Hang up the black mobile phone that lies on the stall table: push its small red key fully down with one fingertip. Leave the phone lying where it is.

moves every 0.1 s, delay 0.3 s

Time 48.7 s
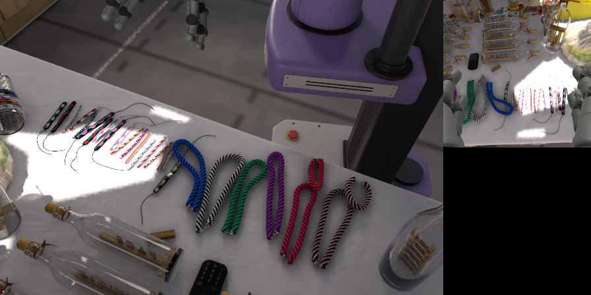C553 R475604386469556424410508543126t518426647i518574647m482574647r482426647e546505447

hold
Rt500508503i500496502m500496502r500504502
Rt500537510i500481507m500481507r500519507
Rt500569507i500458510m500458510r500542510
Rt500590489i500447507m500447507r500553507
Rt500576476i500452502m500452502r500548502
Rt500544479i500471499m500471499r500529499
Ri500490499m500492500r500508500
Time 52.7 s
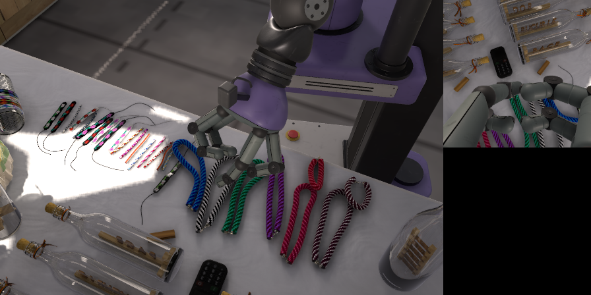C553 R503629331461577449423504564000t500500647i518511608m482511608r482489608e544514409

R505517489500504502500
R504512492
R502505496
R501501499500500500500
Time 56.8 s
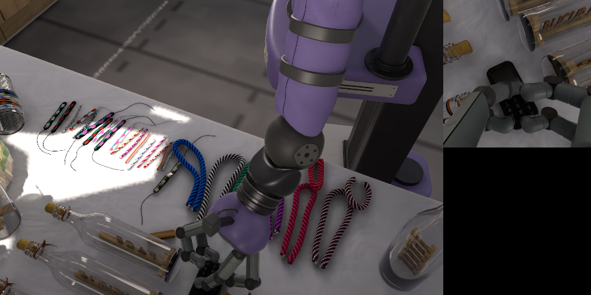C553 R495658307452575454431500572000t500501646i518511608m482511608r482489608e538540378

Rt499498501
Rt499497501
hold
R500501501
hold
R500501500
R500496500
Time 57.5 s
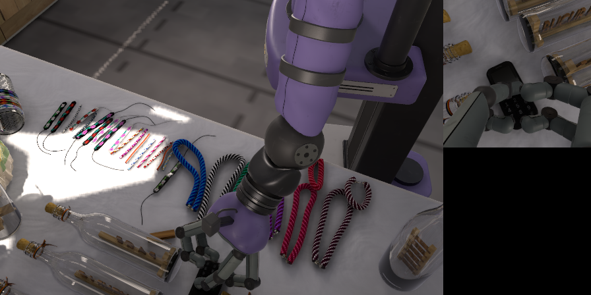C553 R494658307452575454431500573000t500501647i518511608m482511608r482489608e538540378

R501490501
R503480503t500499500
R506473505t500501500
R510468509
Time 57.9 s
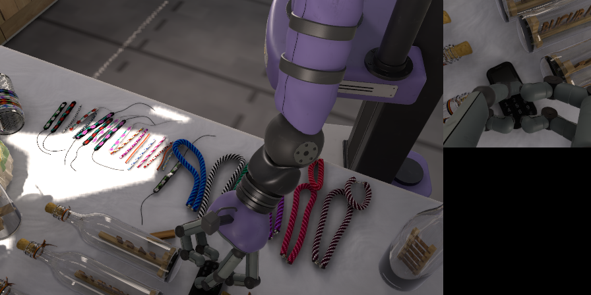C553 R494657308452575454431500573000t500499647i518511608m482511608r482489608e538540378

R514466512
R515467515
R516473515
R513481512
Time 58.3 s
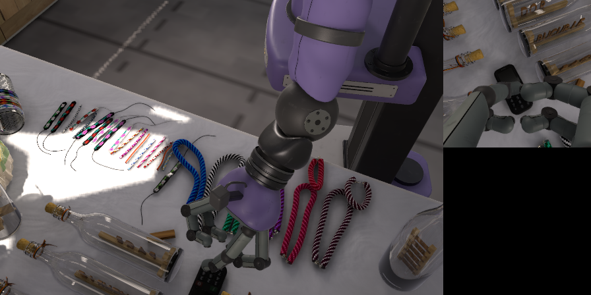C553 R498645311452575454431500572000t500499647i518511608m482511608r482489608e543532384

R509487508
R504493504
hold
hold
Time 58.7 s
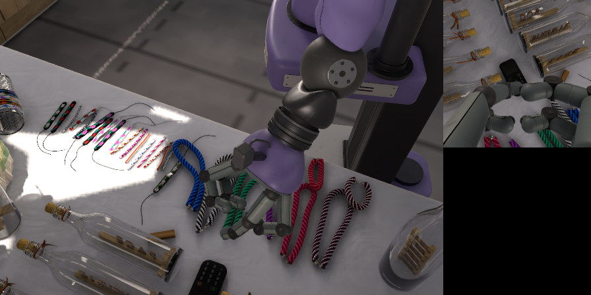C553 R504634317452575454431500572000t500500647i518511608m482511608r482489608e549522394

Rt501500500i500500501m500500501r500500501
Rt503490503i500503511m500503511r500497511
Rt508467507i500520531m500520531r500480531
Rt512445504i500546537m500546537r500454537
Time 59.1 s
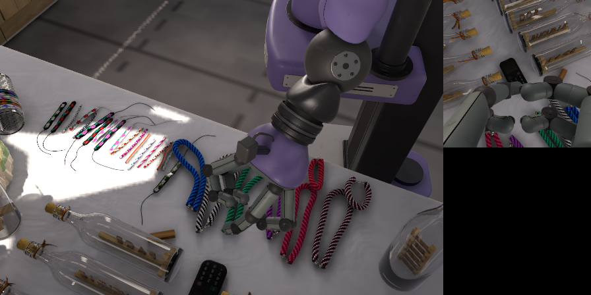C553 R505633317452575454431500572000t500500647i518511608m482511608r482489608e550521396

Rt512446498i500555525m500555525r500445525
Rt510460493i500539509m500539509r500461509
Rt506478494i500522499m500522499r500479499
Rt504490496
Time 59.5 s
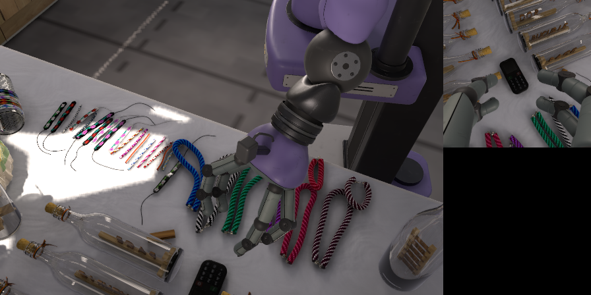C553 R505633317452575454431500573069t510457654i518542645m482542645r482458645e550521396

Rr500496499
Rm500501500
hold
hold
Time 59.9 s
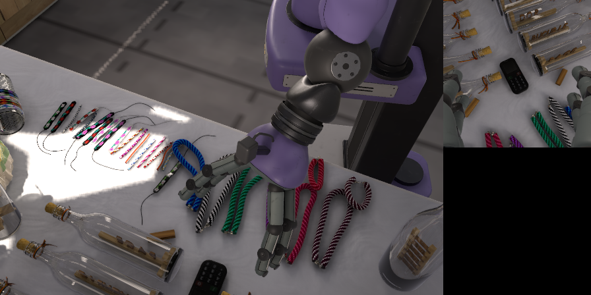C553 R505633317452575454431500573126t518426647i518574647m482574647r482427647e550521396

hold
hold
hold
hold
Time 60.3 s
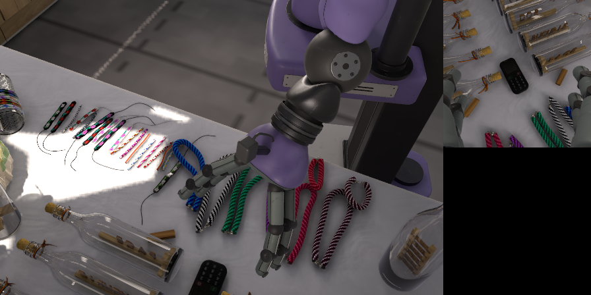C553 R505633317452575454431500573126t518426646i518574647m482574647r482426647e550521396

hold
hold
hold
hold
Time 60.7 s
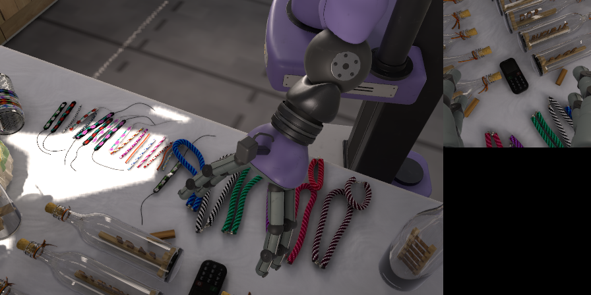C553 R505633317452575454431500573126t518426646i518574647m482574647r482426647e550521396

hold
hold
hold
hold
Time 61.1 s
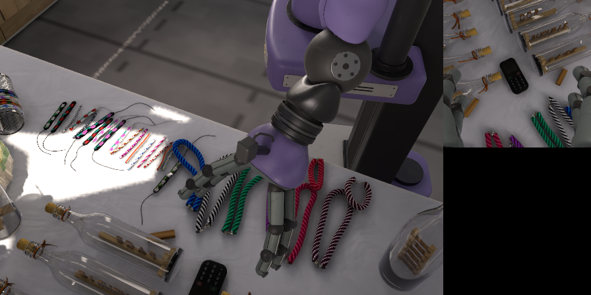C553 R505633317452575454431500573126t518426646i518574647m482574647r482426647e550521396

done
